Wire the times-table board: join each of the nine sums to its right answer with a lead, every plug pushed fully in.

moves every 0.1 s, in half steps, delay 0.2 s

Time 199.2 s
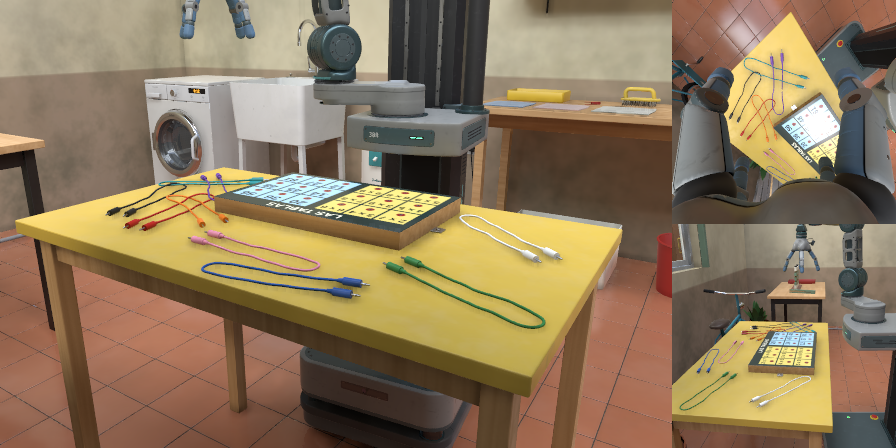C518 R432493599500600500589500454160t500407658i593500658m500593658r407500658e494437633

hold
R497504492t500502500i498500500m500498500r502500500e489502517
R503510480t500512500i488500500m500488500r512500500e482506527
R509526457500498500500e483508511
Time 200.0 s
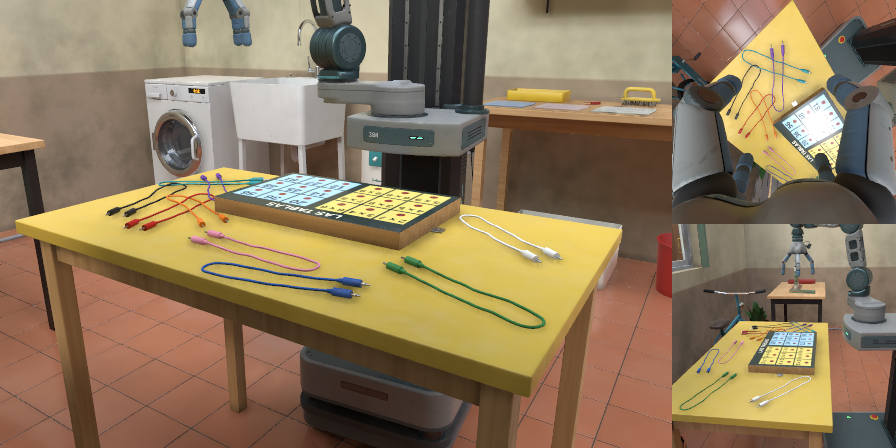C518 R433498591500600500589500455144t500419658i582500658m500582658r418500658e490438634

R520580374500494500500t500512500i489500500m500489500r511500500
R520582374498494500500t500512500i489500500m500489500r511500500
R520580376498494500500t500511500i489500500m500489500r511500500
R520580376498494500500t500512500i489500500m500489500r511500500
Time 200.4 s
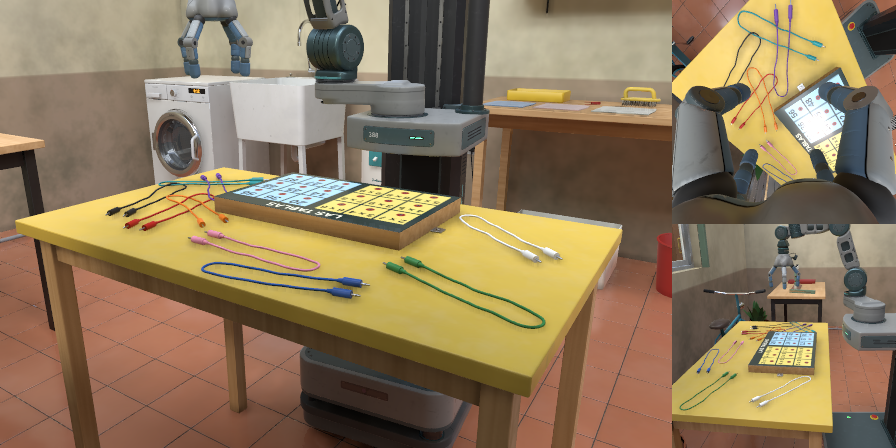C518 R437514567500600501591500458118t500433658i569500658m500569658r431500658e484441620

R520582376498494500500t500512500i489500500m500489500r511500500
R520582376498494502500t500512500i488500500m500488500r512500500
R518582377498494502500t500512500i488500500m500488500r512500500
R518582375498494500500t500512500i488500500m500488500r512500500e487566395
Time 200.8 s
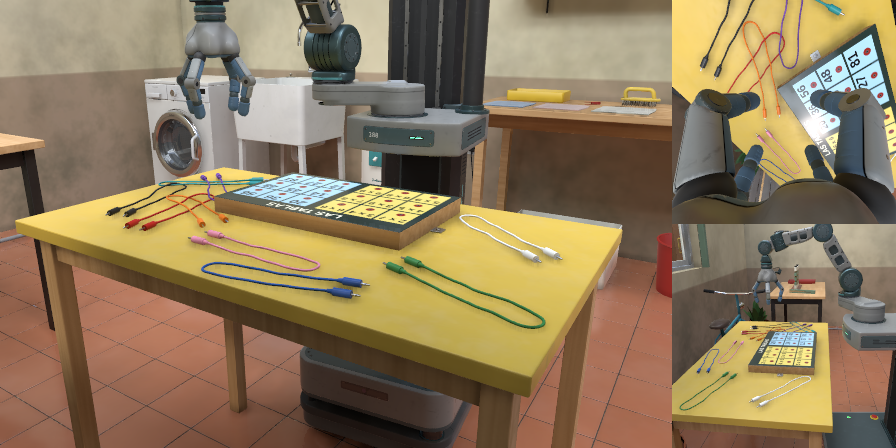C518 R441531541501600501593500462090t500448658i557500658m500557658r443500658e479448599

R518580375498494500500t500513500i487500500m500487500r513500500
R518580381498496500500t500513500i487500500m500487500r513500500
R519582388496496502500t500512500i487500500m500487500r513500500
R514578413496496502500t500506500i487500500m500487500r513500500
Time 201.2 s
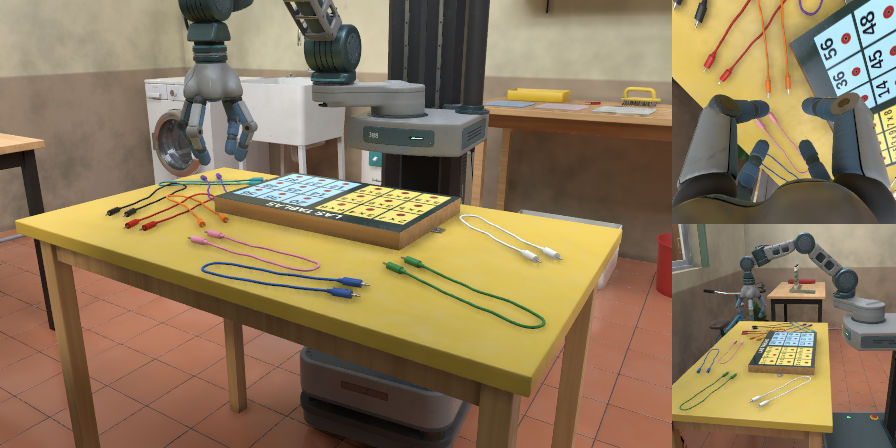C518 R446551512501600501594500467057t500465658i541500658m500541658r459500658e476466570

R506570445t500504498i494500498m500494498r506500498
R500552474t500515493i478500490m500478490r522500490
R497530490498500500500t500505498i492500497m500492497r508500497
R500512496t500512495i480500491m500480491r520500491
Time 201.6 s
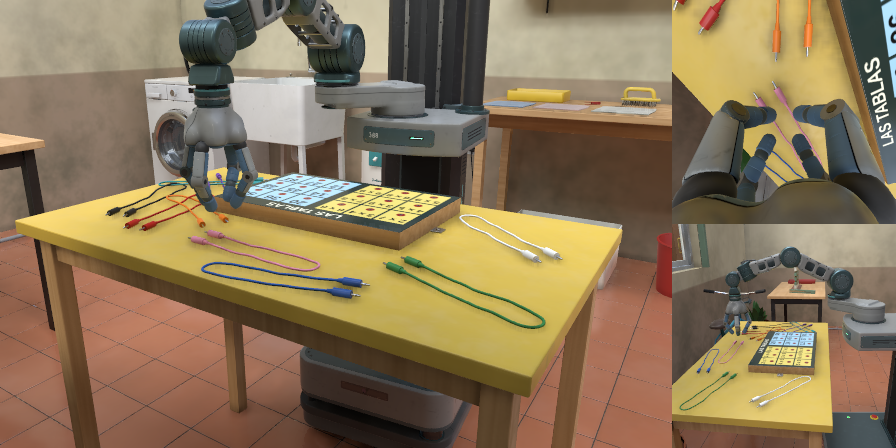C518 R449565496500600501595500469036t500473657i529500658m500529658r471500658e477476558

R500504500t500515492i475500485m500475485r525500485
Rt500498502i502500502m500502502r498500502
Rt500487506i515500508m500515508r485500508
hold
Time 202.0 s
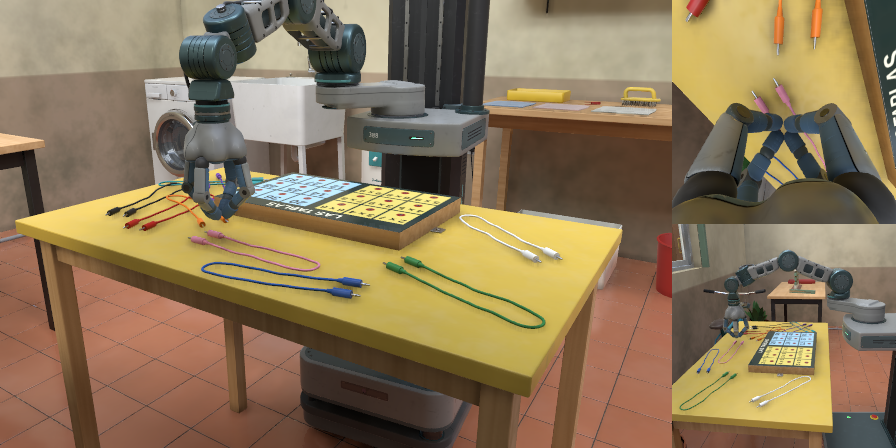C518 R449569495500600500595500469004t500487651i510500649m500511650r490500649e476478556

hold
hold
hold
R496504506
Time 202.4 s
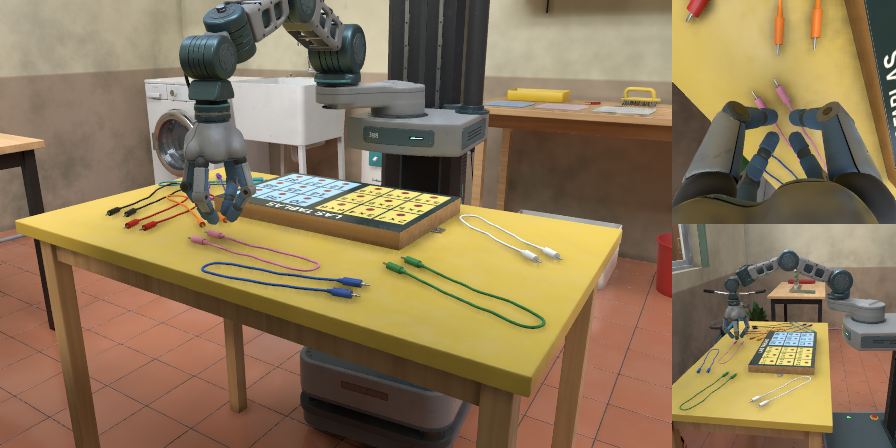C518 R449569495500600500595500469030t500475657i523500657m500524657r477500657e476478556

R491508517
R484512531
R481516541
R482524535
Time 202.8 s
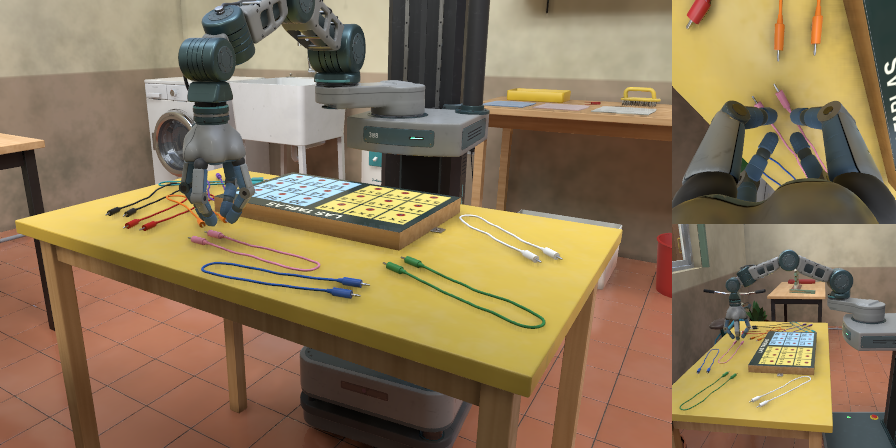C518 R447570497500600500595500469031t500475657i525500657m500525658r475500657e476478557

R488528523
R495526510
R498518504
R500514502
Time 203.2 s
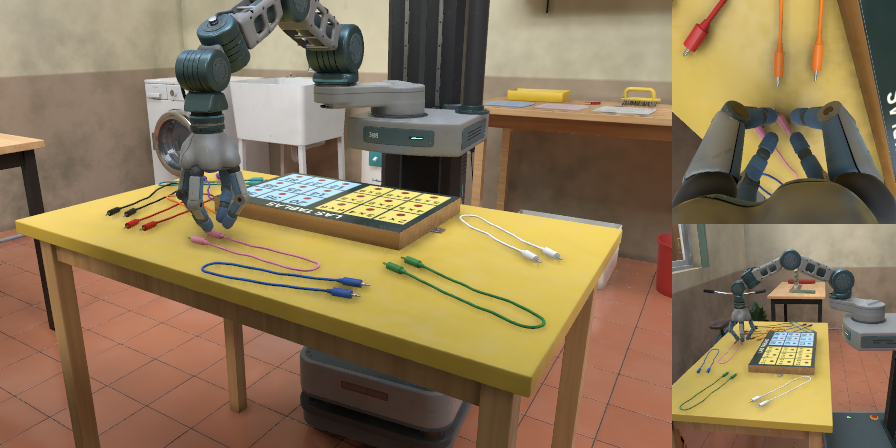C518 R444576504500600500595500469032t500475657i525500657m500525658r475500657e473477561

R500512500e498512500
R500510498e498514500
R500510500t500504500i496500500m500495500r504500500
hold
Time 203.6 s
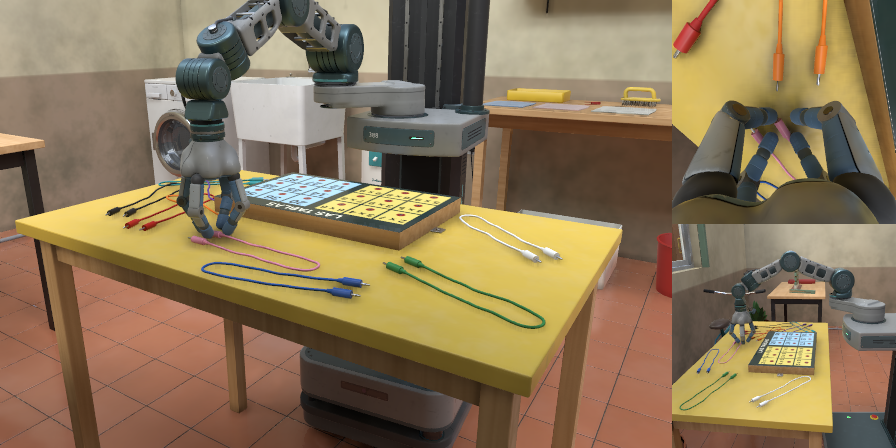C518 R444579504500600500595500469032t500475657i525500657m500525658r475500657e472479561

R500500500500498500500t500504500i495500500m500495500r505500500
Rt500505500i495500500m500495500r505500500
Ri495500500m500500499r499500500
R500498500t500505500m500500499r499500499
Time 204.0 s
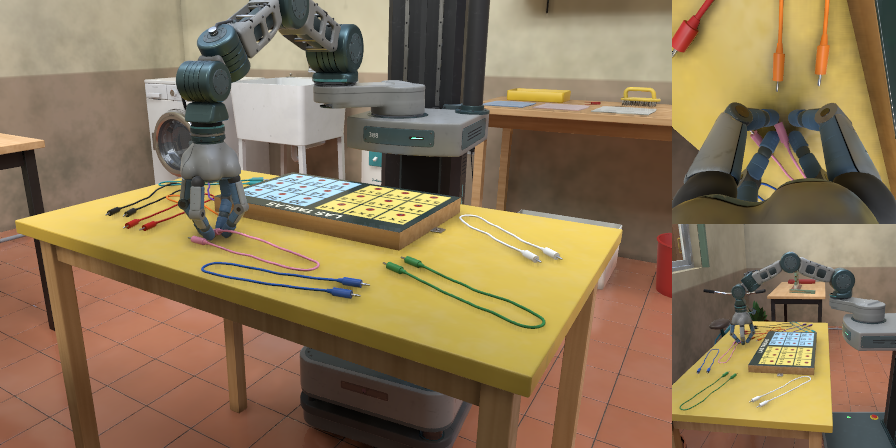C518 R444579504500600500595500470024t500479657i520500657m500522658r479500658e472481561

R500496500t500503498i495500497m500492496r508500496
R502492500t500506496i490500494m500485494r515500494
R502488500t500507495i488500492m500483492r517500492
R500484500t500505497i493500496m500488495r512500495
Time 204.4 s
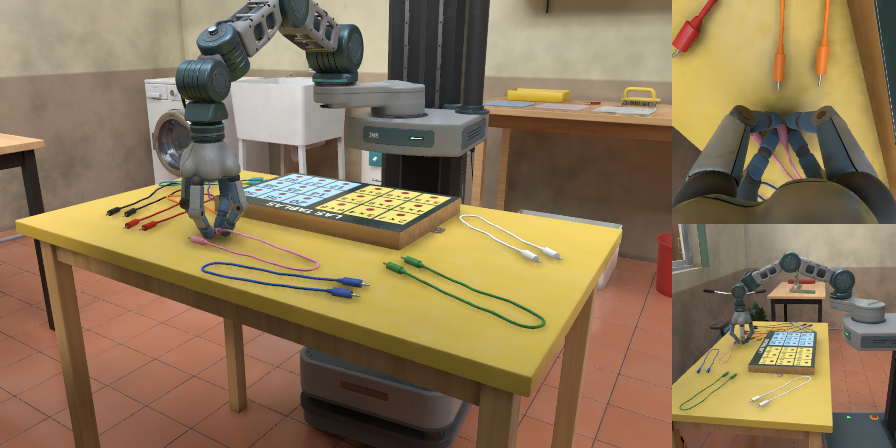C518 R444579504500600500595500470018t500483657i515500656m500520657r480500657e472480561

R498482500t500502499i498500499m500488494
R500480500t500500501i498500500m500487494
R500480500
R500488500
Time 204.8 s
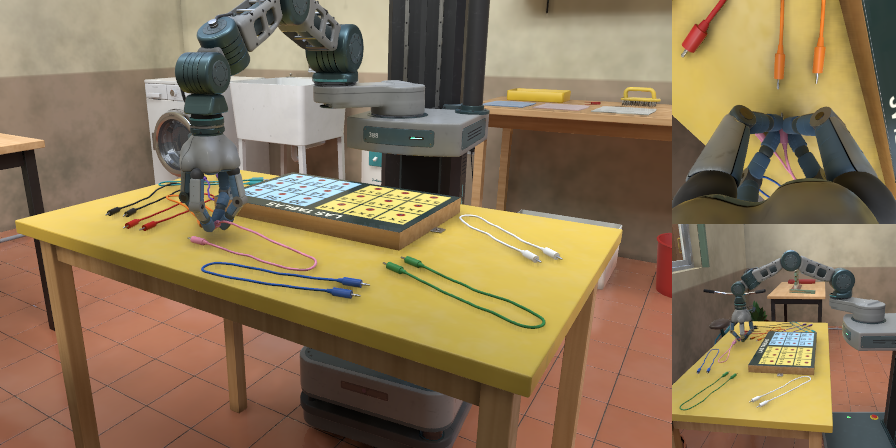C518 R444575504500600500595500470013t500486654i509500652m500519657r482500657e473479562

hold
Ri498500498
hold
R500498500i497500498
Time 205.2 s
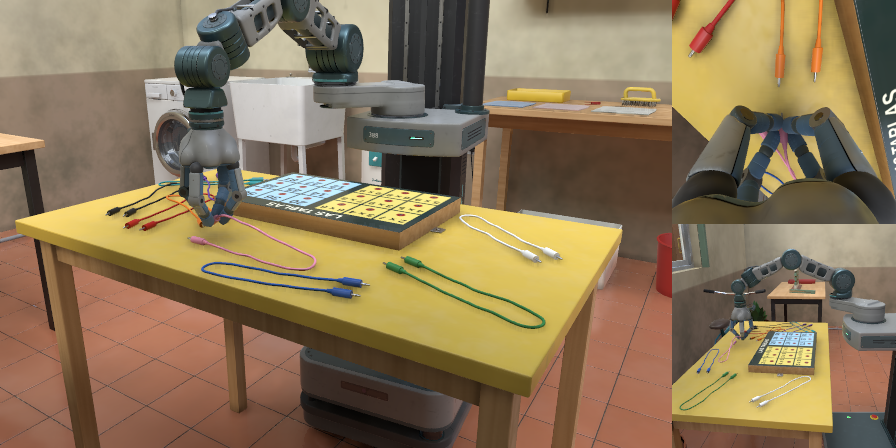C518 R444573504500600500595500470014t500486655i509500653m500518657r482500657e473477562

R500492500i498500499
R500482500r512500494
R502462502500502500500
R508446503498504500500
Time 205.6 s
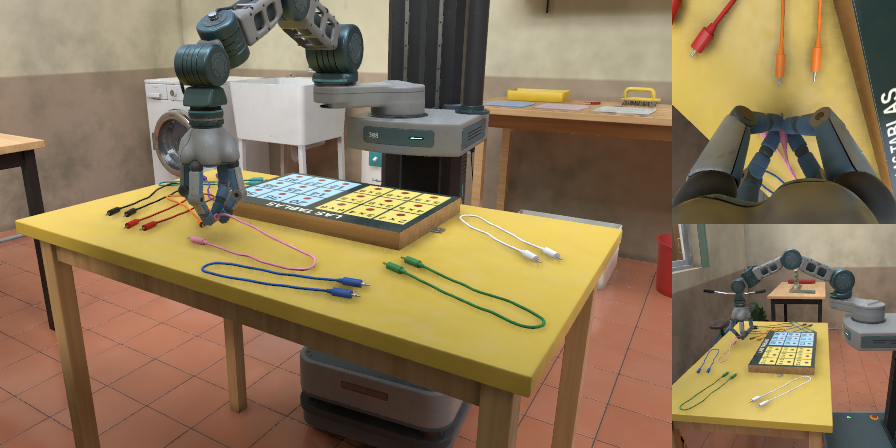C518 R444572504500600500595500470013t500486655i509500652m500518657r482500657e473477562

R527442512494514502500
R552450523490526505500t500499500
R580468533486540507500t500500499i497500499m500486494r513500494
R601488541480552507500t500501499i495500497m500484492r515500492
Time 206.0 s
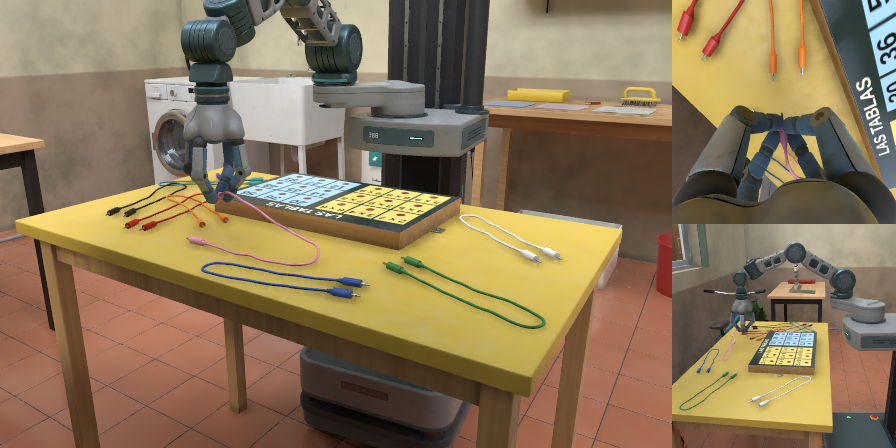C518 R448562505499600497593500463013t500486655i509500653m500518657r482500657e475470567

R611500547476556508500t500503499i494500497m500483491r516500492e567446574
R614502548474558506500i493500496m500482490r517500491
R613504546474558502500
R615504542472556498500
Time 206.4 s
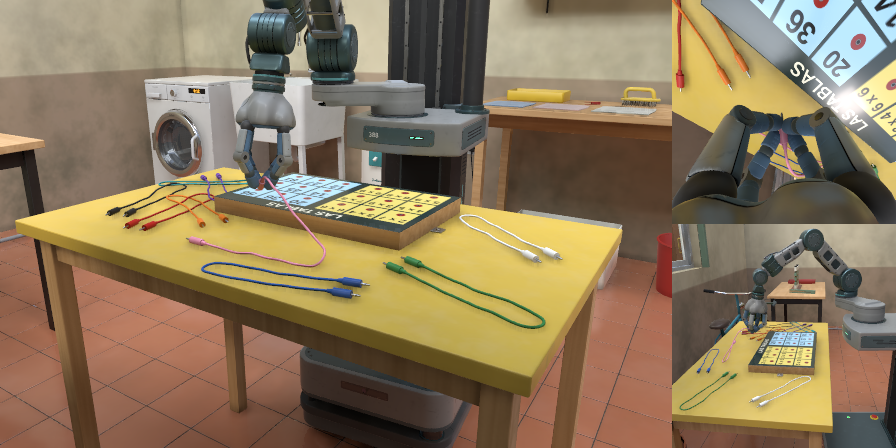C518 R468559514489598484573497432013t500486655i508500652m500518657r482500657e488456581

R613504542472554496500t500502499
R605504541472550496500
R584504530478540495500r518500490
R559504520484528497500
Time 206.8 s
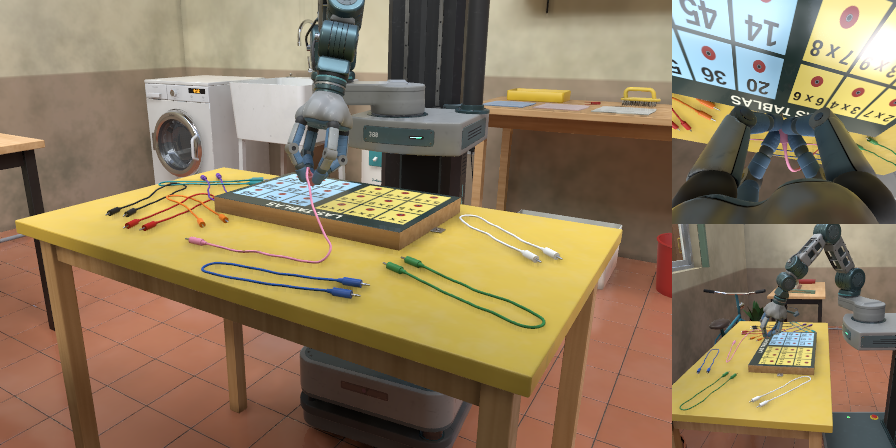C518 R492560523480593470540479411013t500486655i508500652m500518657r482500657e502449593

R531512512492516499500t500501499
R512520505498506498500m500482490
R502520500t500503498i497500498m500485492r515500492
R500514500t500502499i499500500m500487494r512500494
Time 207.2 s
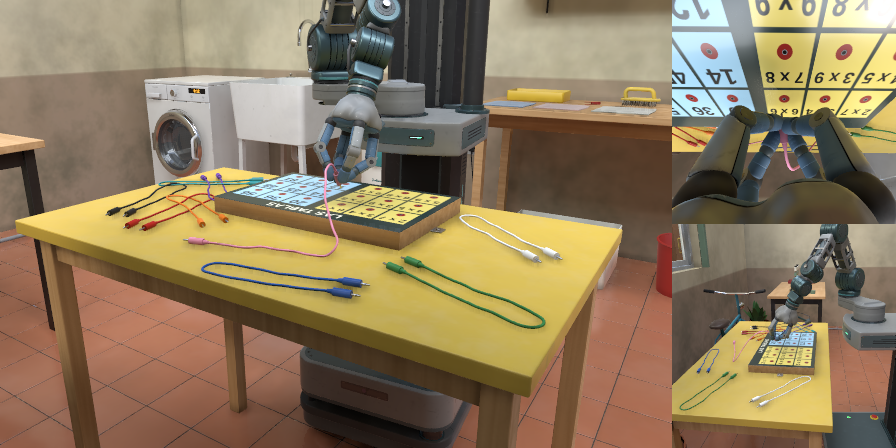C518 R503562527475590464523469408013t500486655i508500652m500518657r482500657e510448596

R500508500e502512498
R500506500
Rm500487493
hold
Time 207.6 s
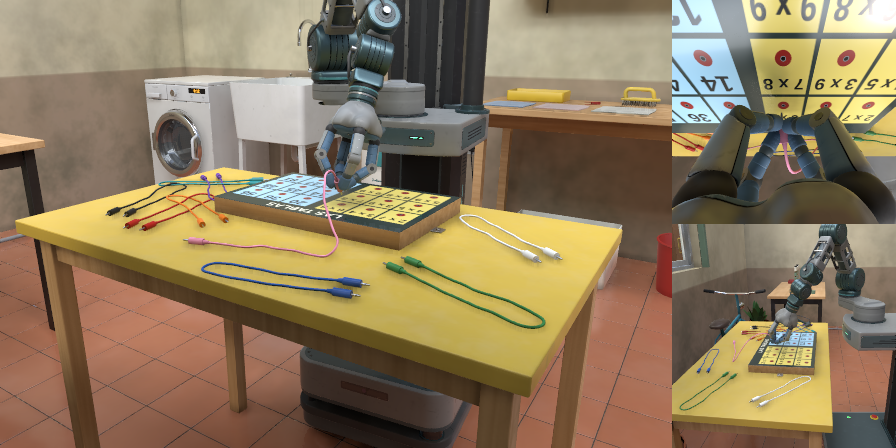C518 R503564527476590464523469408013t500486654i509500653m500518657r482500657e511450594

hold
hold
hold
R502508498
R504518498
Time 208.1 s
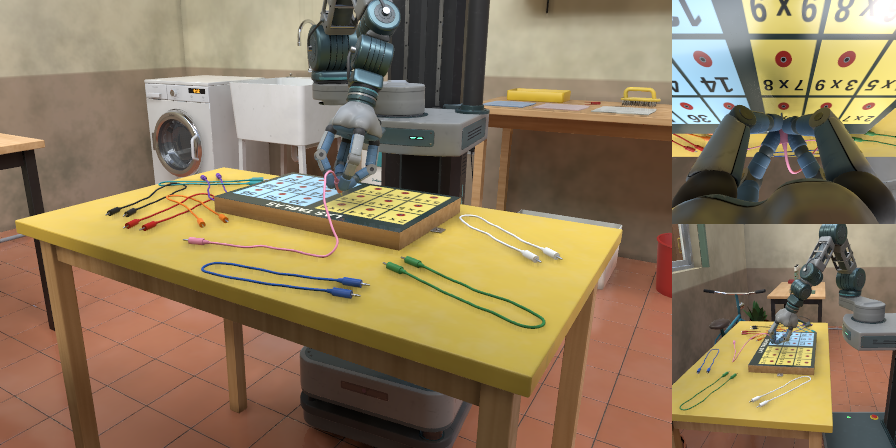C518 R503565527476590464523469408013t500486654i509500653m500518657r482500657e511450594

R502518496498500500500
R498512494
R496510494i498500499
R495508492
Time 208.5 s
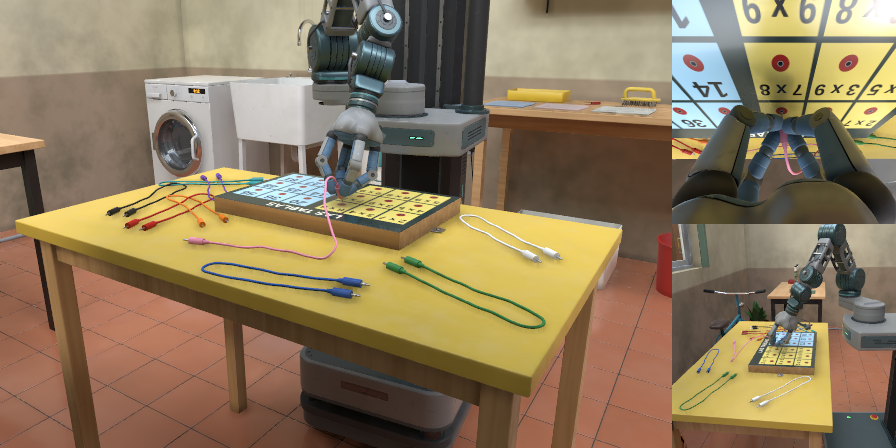C518 R503568526476590464523469408013t500486654i509500653m500518657r482500657e512452592

R498508494
R498506496
R500506498i498500499m500486493r513501494
R500506500502500500500t500503499i496500498m500484492r515501493
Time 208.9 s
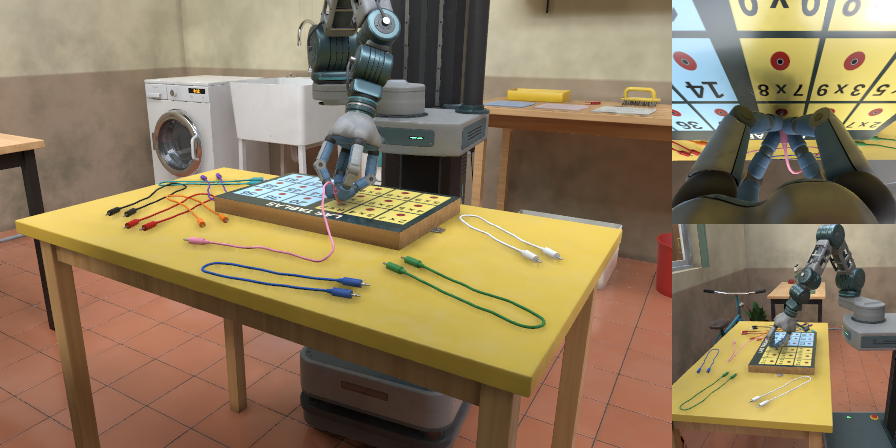C518 R502569525476590463523469408013t500486654i508500652m500518657r482500657e512453590

R500502504510500495500t500504498i494500496m500482490r517501491
R502498504517500489500t500505498
R503496508527500482500
R503494510531500480500t500502499i497500499m500486493r514500493
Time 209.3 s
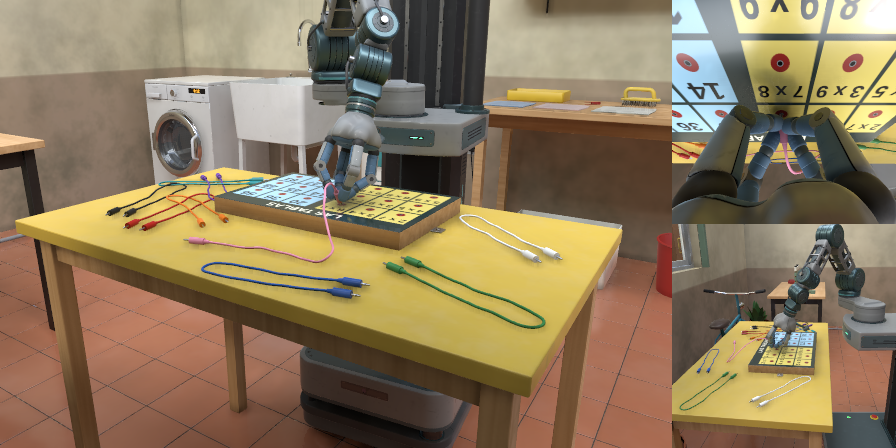C518 R503569525478592468522472407012t500487654i508500652m500518657r482500657e511453590

R503496508521500485500t500503498i496500498m500484492r516500491
Ri495500498m500484492r517500491
Ri495500497
hold
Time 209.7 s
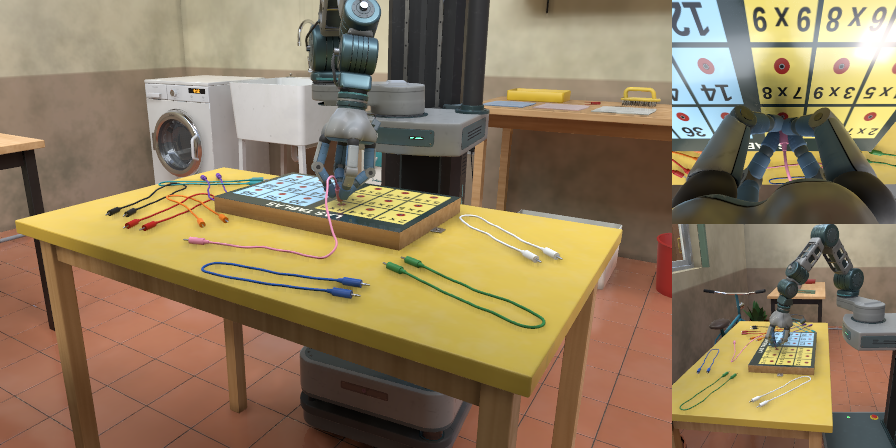C518 R503568526489598483520485403011t500487654i507500652m500517656r482500657e506452587

hold
hold
R503500508513500491500
R503498512525500484500t500498501i503500502m500492497r509500496
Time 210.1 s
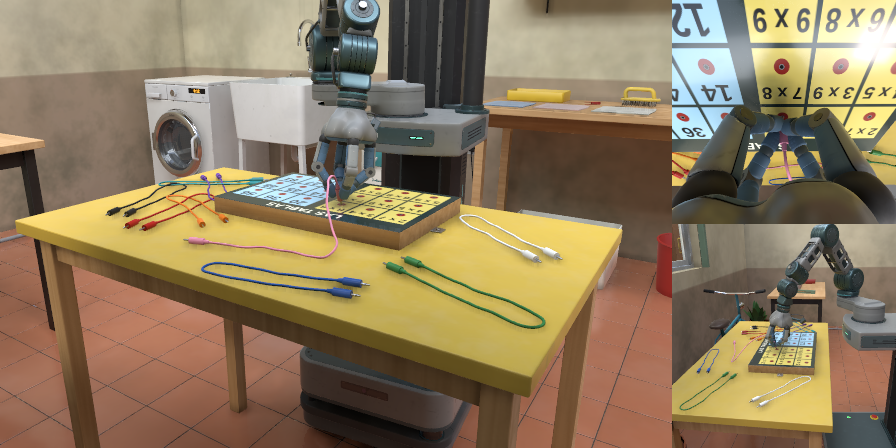C518 R503568527489598483520485403011t500487654i507500651m500517656r482500657e505452587

R503500510525500484500t500494503i509500504m500498499r503500499
R503504508517500489500
R500506506510500493500t500499500i504500501m500494497r506500497
R498508502t500506497i493500497m500487494r513500494
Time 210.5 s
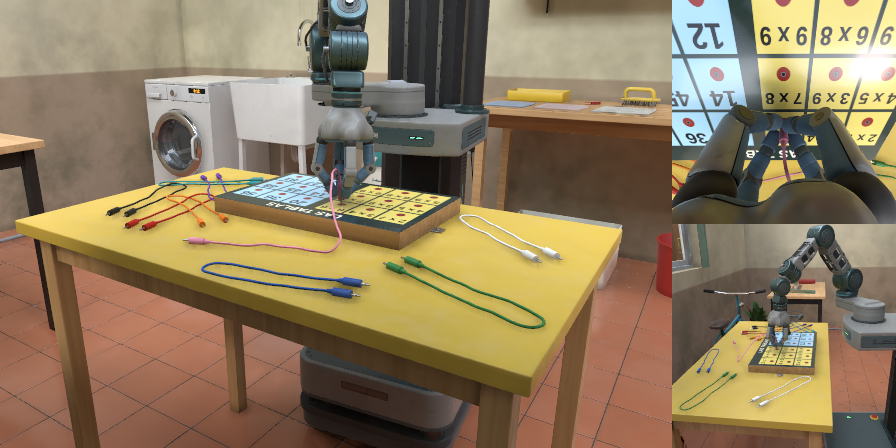C518 R504568528497600496519497402015t500484655i511500654m500518657r481500657e502453584

R498506498t500509496i487500494m500483492r517500491
R498506494i489500494m500484492
R496506494i493500496
R496504496t500497501i502500501m500493497r508500497
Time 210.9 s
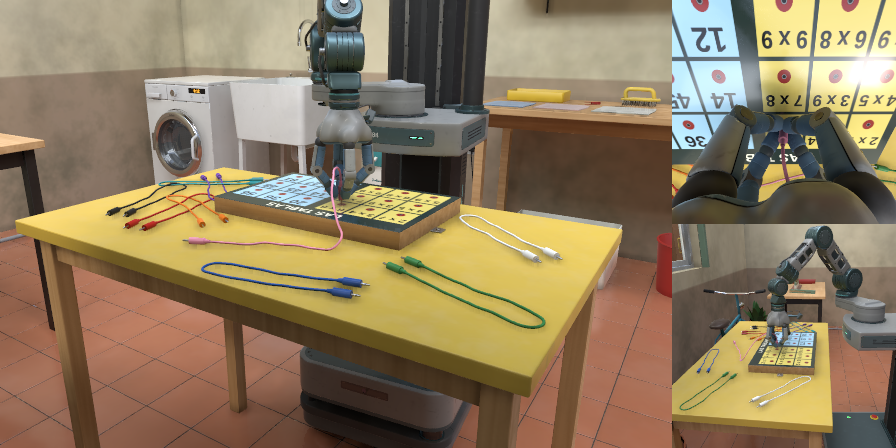C518 R504568528499600499519499402009t500488654i508500652m500516656r482500656e501454582

Rt500494503i508500504m500499500r502500500
Rr502500499
Rt500498501i503500501m500496499r506500498
Rt500505497i493500496m500489494r512500494
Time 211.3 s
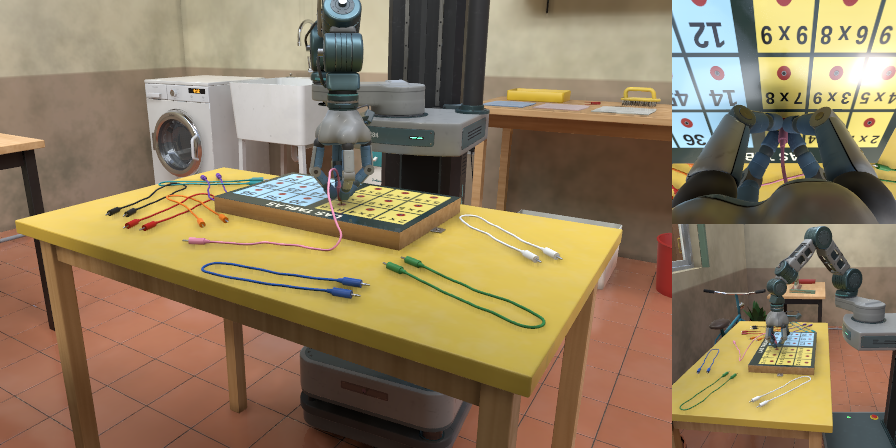C518 R503569528499600499519499402014t500484655i512500654m500517656r482500657e501454581

Rt500509496i487500493m500484492r516500492
Rt500507496i489500494m500485492r515500492
Rt500504498
Rt500501499i495500497m500489494r512500493
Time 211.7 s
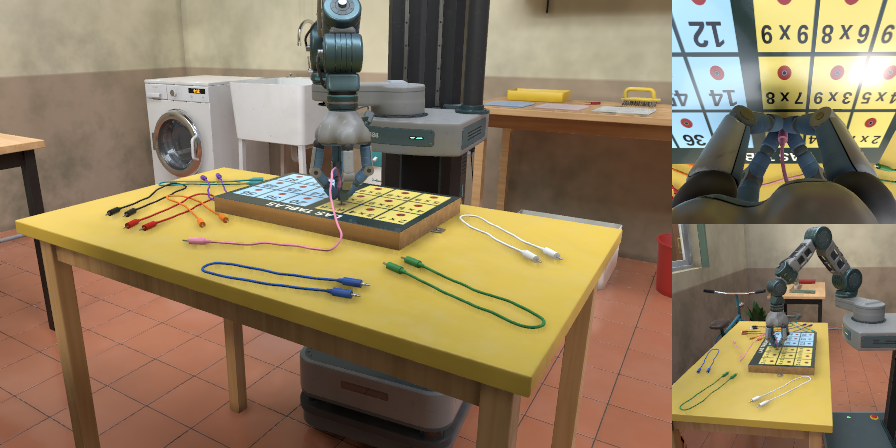C518 R503569528499600499519499402008t500488654i510500653m500515655r484500656e501455581

Rt500506497i488500493m500482490r519500489
Rt500514491i477500483m500471480r531500479
R500500500t500517489i473500479m500467475r534500475
Ri472500478m500465473r537500472
Rt500515490
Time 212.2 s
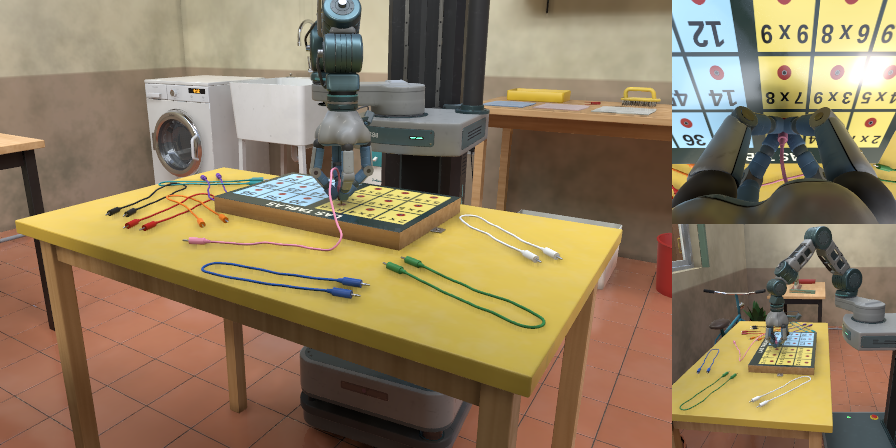C518 R503569528499600499519499402005t500490652i508500652m500514655r484500656e501455581

Rm500465473
hold
Rt500516489
R502500500
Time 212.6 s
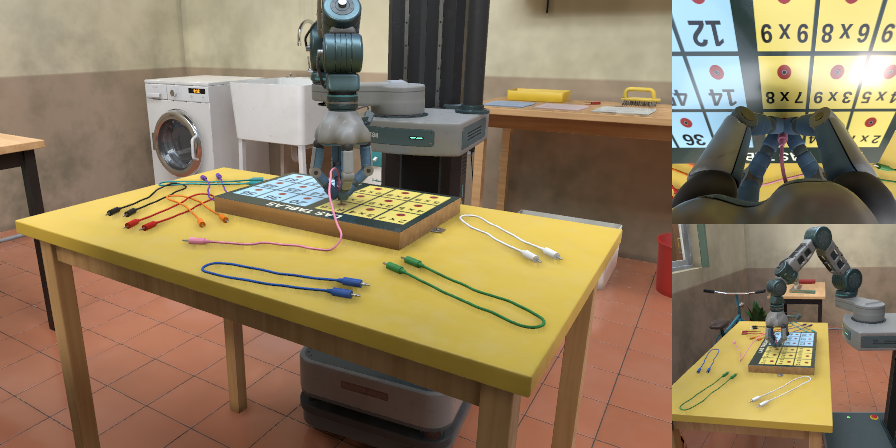C518 R503569528499600499519499402004t500491652i508500652m500514655r484500656e501455581

hold
R502504500
R502508500
R502512502
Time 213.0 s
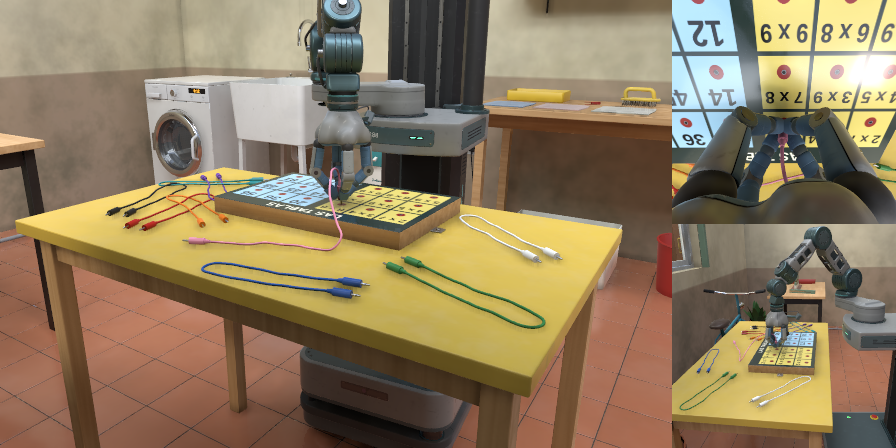C518 R503569527499600499519499402005t500490652i508500652m500514655r484500656e501455581

R502518502t500515490
R502522502
R502524502
R502530502
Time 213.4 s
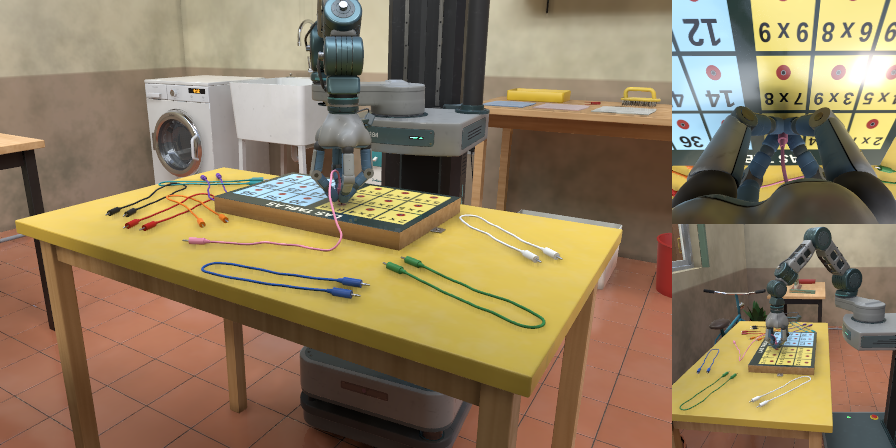C518 R503570527499600499519499402004t500490652i508500652m500514655r484500656e501455580

R500532502i473500478
R500532500
R500528500r536500473
hold
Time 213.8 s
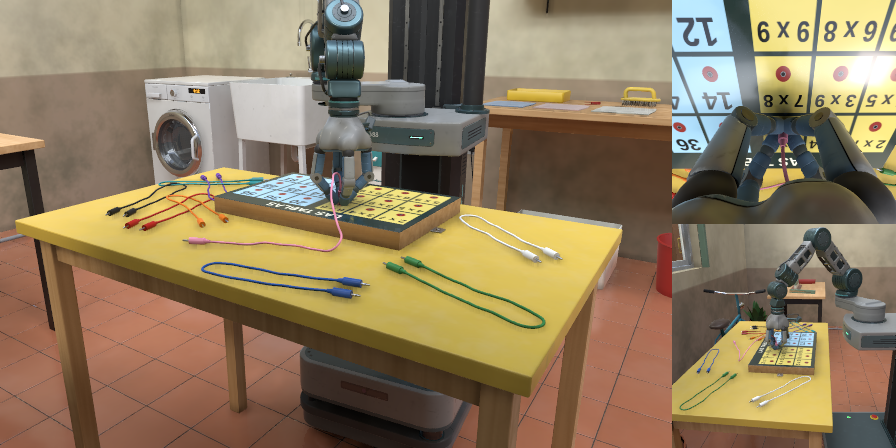C518 R503572527499600498519498402004t500491651i508500652m500514655r485500655e501456579

R500524500
R500516500
R500508500
R500504500
R500500500
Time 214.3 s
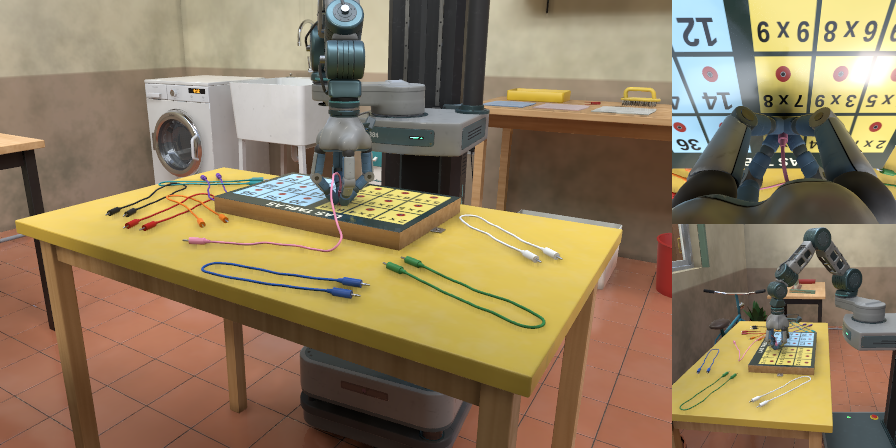C518 R503572527498600498519499402004t500491651i508500652m500514655r484500655e501456579

R500500500502500498500
Rt500515490i474500479m500467475r535500474
Rt500509494i480500486m500473482r528500481
Rt500508495i483500488m500476484r526500483
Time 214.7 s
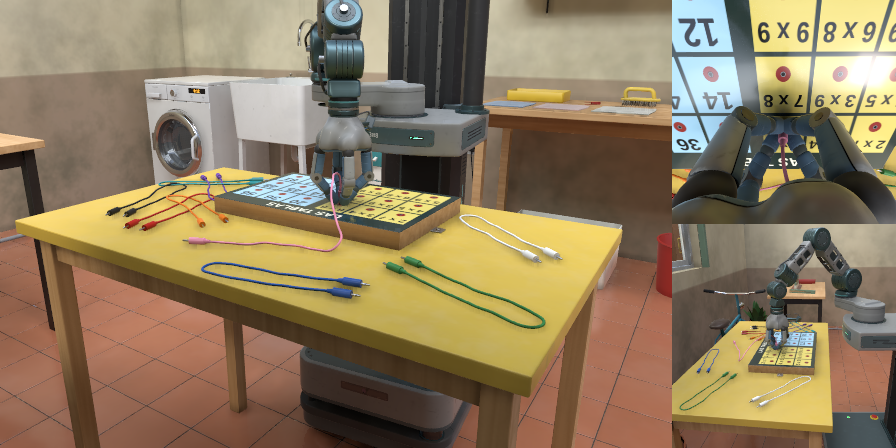C518 R503572528499600499519499402004t500491652i508500652m500514655r484500655e501456579

hold
R500498500i482500488
R500496500
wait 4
R500494500
hold
Rt500510494i480500486m500473482r528500482
Rr529500481
Rt500511493i478500484m500472480r530500480
Rt500510494i480500486m500474483r528500482
Rt500504498i491500495m500488494r512500494
R500496500t500499500i501500500m500501500r499500500
Rt500497500i503500500m500503500r497500500
Rt500498500
hold
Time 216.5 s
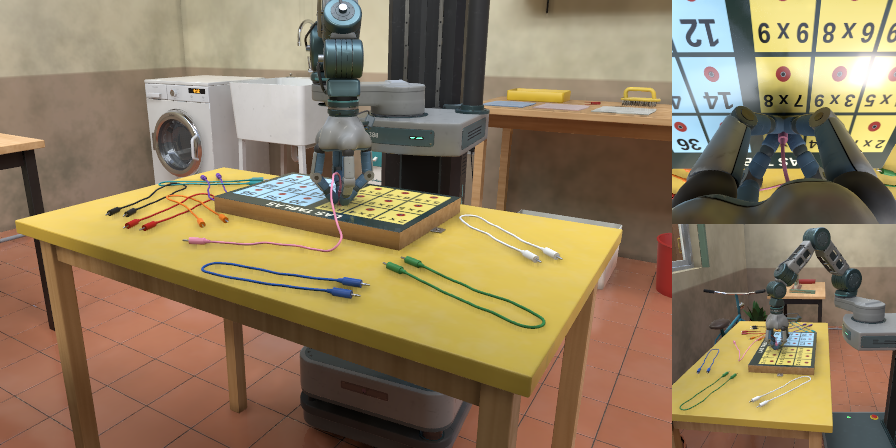C518 R503571528500600499519500402007t500489652i509500653m500515656r483500656e501456579

hold
R498496500r501500500
R496490498t500493505i506500505m500501502r500500502
R496486496t500495505i504500505m500500502r501500502
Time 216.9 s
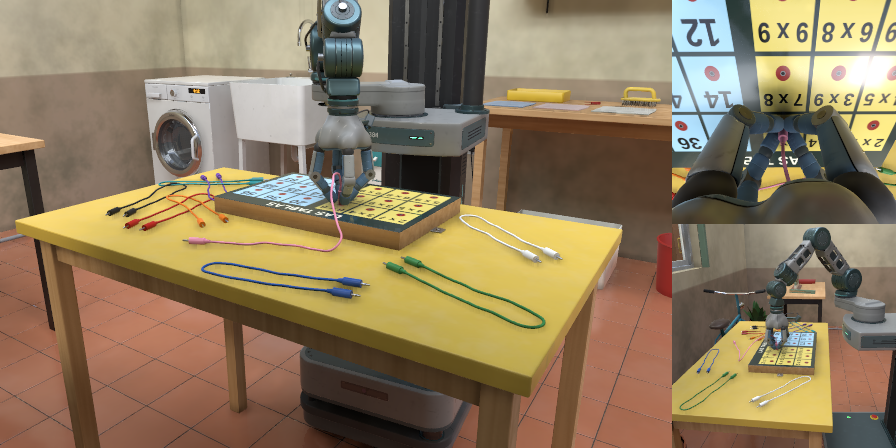C518 R503571527500600499519499402011t500487652i512500653m500517655r481500656e501455580

R498484496t500497504m500499502r502500501
R498488498t500502501i498500501m500497500r504500500
Rt500504500m500496500r505500500
Rt500504498i493500497m500494497r506500497
